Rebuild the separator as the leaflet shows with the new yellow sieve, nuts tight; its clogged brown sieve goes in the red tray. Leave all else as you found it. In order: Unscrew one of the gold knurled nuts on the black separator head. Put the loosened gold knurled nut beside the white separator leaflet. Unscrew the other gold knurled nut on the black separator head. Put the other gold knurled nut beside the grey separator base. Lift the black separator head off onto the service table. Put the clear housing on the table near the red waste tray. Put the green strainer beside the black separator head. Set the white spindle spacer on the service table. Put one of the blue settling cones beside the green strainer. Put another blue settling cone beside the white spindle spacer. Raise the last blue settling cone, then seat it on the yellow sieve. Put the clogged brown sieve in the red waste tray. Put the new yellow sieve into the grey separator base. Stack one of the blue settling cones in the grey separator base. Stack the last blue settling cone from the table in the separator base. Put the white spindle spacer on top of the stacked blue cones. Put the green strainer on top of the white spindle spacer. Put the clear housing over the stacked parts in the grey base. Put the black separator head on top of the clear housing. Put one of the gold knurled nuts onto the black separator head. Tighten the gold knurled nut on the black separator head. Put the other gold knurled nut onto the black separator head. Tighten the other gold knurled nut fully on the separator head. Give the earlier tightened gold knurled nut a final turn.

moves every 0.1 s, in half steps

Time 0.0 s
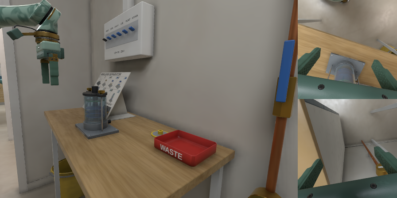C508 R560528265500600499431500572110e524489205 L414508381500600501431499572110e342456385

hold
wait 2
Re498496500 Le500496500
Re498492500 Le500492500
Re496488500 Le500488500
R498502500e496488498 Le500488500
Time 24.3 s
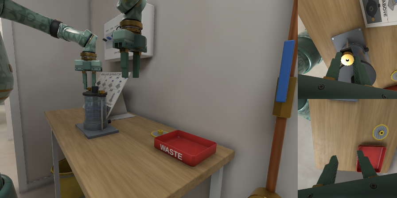C508 R484502372500600500556500583042e483437301 L430516429501600500597499522025e373439468

L498500500500380502500
L498500500498380502500
L498500500498380502500
L498500500498380502500
L498500500498380502500
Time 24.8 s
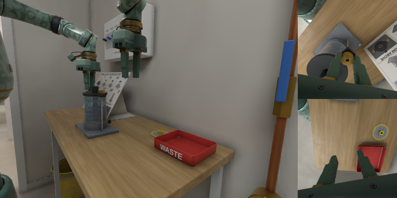C508 R484502372500600500556500583042e483437301 L430516429501600500522500597025e374434468

L498500500500380502500
L498500500500380502500
L498498500498380502500
L498498500500380502500
L498498500500380502500e511468491
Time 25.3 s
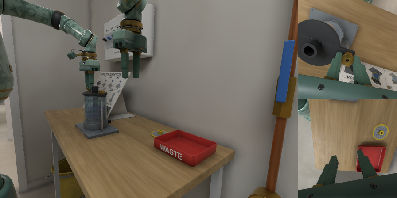C508 R484502372500600500556500583042e483437301 L430516429500600500429500571024e377429466

L498498500500382502500
L498498500500398502500
L498498500500420502500
L498500500500454502500
hold
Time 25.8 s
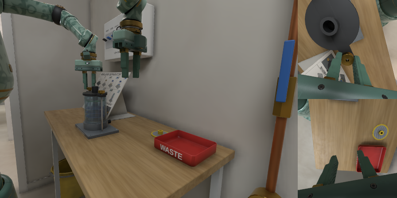C508 R484502372500600500556500583042e482437301 L430516429500600500400500496024e379423464

hold
hold
L498500498500532500513
L500500498500566500500
L500498500500592500500
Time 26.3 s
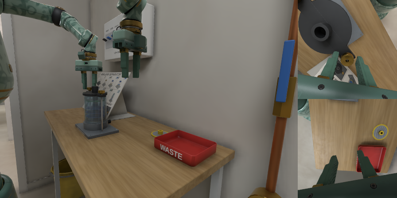C508 R484502372500600500556500583042e482437301 L430516429500600500404500528037e378424465

L500498500500610500500
L498500498500618500500
L500500500500620498500
L500500500500620498500
L498498500500620498500
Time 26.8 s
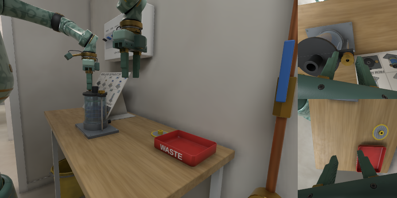C508 R484502372500600500556500583042e483437301 L430516429500600500482500598037e376431467

L498498500500620498500
L500500500500620498500
L500500500502620498500
L500500500502620498500
L500500498500620500500
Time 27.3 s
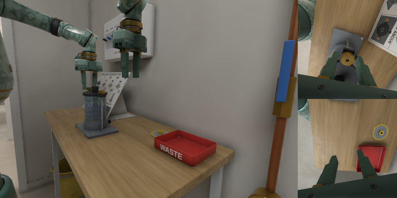C508 R484502372500600500556500583042e482437301 L430516429500600500581500559037e373437468

L500500500500620500500
L498500500500620498500
L498498500500620498500e494512502
L498500498500620498500
L502498498500620498500
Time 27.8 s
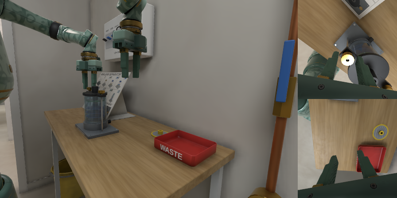C508 R484502372500600500556500583042e483437301 L430516429500600499588500453037e372441468

L500498500500620498500
L500500500500620498500
L498500500500620498500
L498500500500620498500
L500500500500620498500
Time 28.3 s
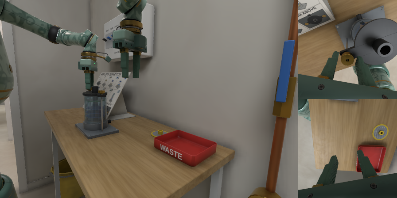C508 R484502372500600500556500583042e483437301 L430516429500600500496500400037e370447468

L500500498500616498500
L500498498500602498500
L498500500500574498463e496504500
L498500500500514500500
L500500500500454500500
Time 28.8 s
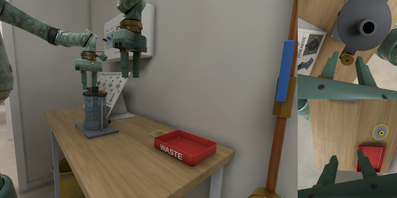C508 R484502372500600500556500583042e483437301 L430516429500600500444500417037e370449468

L500498500500410500500
L500498500500388500500
L498498500500382502500
L498498500500382502500
L498498498500380502500
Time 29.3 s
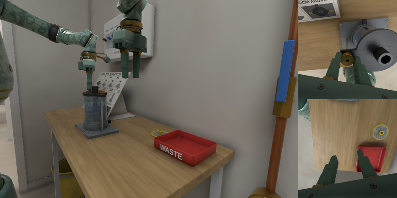C508 R484502372500600500556500583042e483437301 L430516429500600500533500406026e371445468

L498498498500380502500
L498498498498380502500
L498498498498380502500
L498498498500380502500
L498498498500380502500
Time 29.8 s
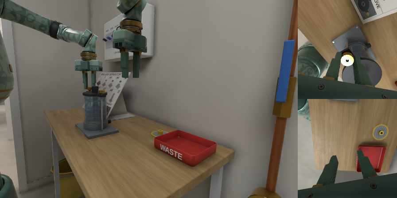C508 R484502372500600500556500583042e483437301 L430516429501600500600499500026e372440468

L500498498498380502500
L500498498498380502500
L500498498498380502500
L500498498498380502500
L500498498498380502500e512472495
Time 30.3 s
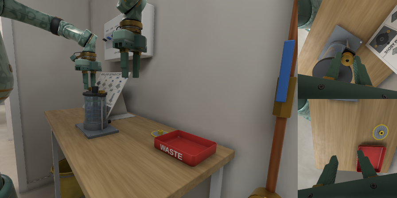C508 R484502372500600500556500583042e482437301 L430516429501600500543499590026e374436468

L500498498498380502500
L500498498498380502500
L500498498498380502500
L500498500498378502500
L500498500498380500500
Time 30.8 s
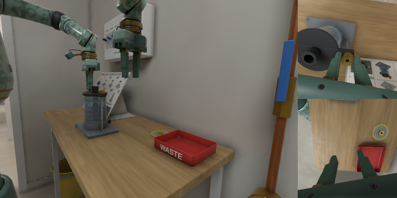C508 R484502372500600500556500583042e483437301 L430516429500600500437500578026e377429466

L500498500498380500500
L500498500500382500500
L500498500500398500500
L500498500500422500500
L500498500500454500500
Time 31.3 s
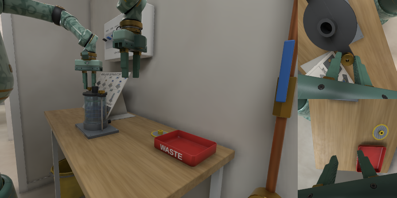C508 R484502372500600500556500583042e483437301 L430516429500600500400500504026e379423465

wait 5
L498496500
hold
hold
hold
L500496500500524500511
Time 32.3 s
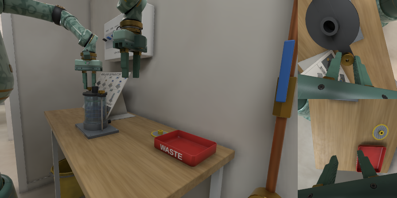C508 R484502372500600500556500583042e483437301 L430516429500600500400500498026e379423465

L500496500500552500500
L498496500500582500500
L498500498500604500500
L500500498500614500500
L500500500500618498500
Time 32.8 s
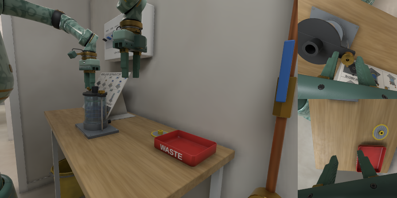C508 R484502372500600500556500583042e483437301 L430516429500600500434500575037e377428466

L498500500500618498500
L498500500500616498500
L498500500500616500500
L500500500500616498500
L500500498500616498500
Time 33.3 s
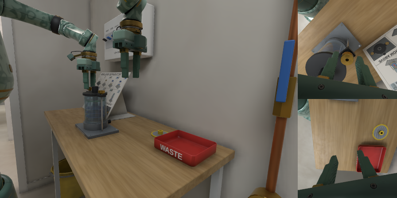C508 R484502372500600500556500583042e483437301 L430516429500600499526501596037e374434468

L498500498502618498500
L500498500502618498500e496512500
L500500500500616498500
L500500500500616498500
L498500500500616500500
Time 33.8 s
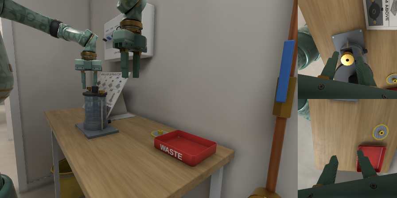C508 R484502372500600500556500583042e482437301 L430516429500600500599500510037e372439468

L500498500502616498500
L500500498500612498500
L500498498500592498500
L498500500500562500463
L498500500500512500500
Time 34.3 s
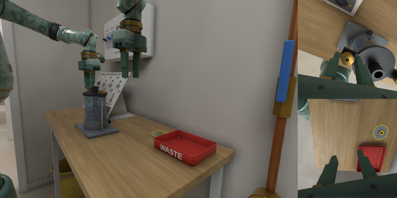C508 R484502372500600500556500583042e482437301 L430516429500600500577500436026e371443468

L500500500500462500500
L500500500500422500500
L500498500500396500500
L500498500500384502500
L500498500500382502500
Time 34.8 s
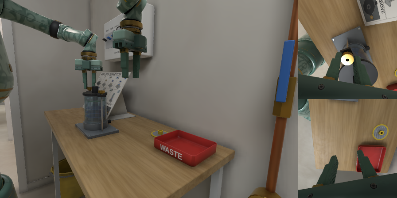C508 R484502372500600500556500583042e482437301 L430516429500600499599500515025e372440468

L500498500500382502500
L498498500500384502500
L498498500500384502500
L498498500500382502500e512474495
L498498500498382502500
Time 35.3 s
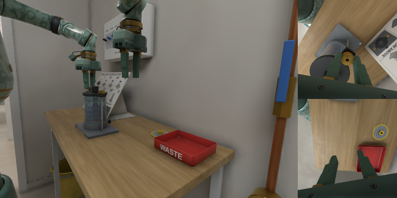C508 R484502372500600500556500583042e482437301 L430516429501600500533499595025e374434468

L498498500498384502500
L498498500498384502500
L500498498498384502500
L500498498498382502500
L500498500498382502500
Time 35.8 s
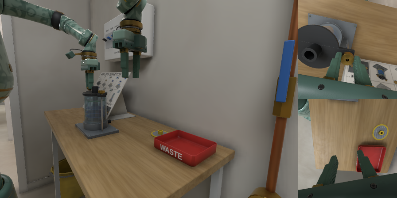C508 R484502372500600500556500583042e482437301 L430516429500600500431500572025e376429467

L498498500500384502500
L498498500500388500500
L498498500500408500500
L500498500500434502500
L500494500500464500500
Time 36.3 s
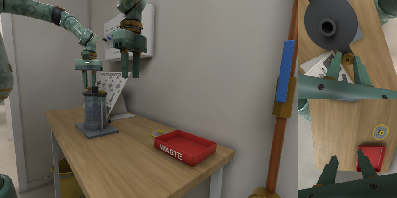C508 R484502372500600500556500583042e482437301 L430516429500600500400500499025e378424465

L500490500
hold
hold
hold
L498498498500500500500
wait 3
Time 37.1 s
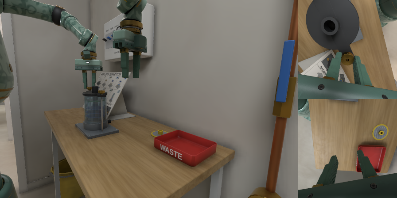C508 R484502372500600500556500583042e482437301 L430516429500600500400500496025e378423465

L498494498500522500512
L498492500500546500500
L498494500500574500500
L500500500500594498500
L500502500500602498500
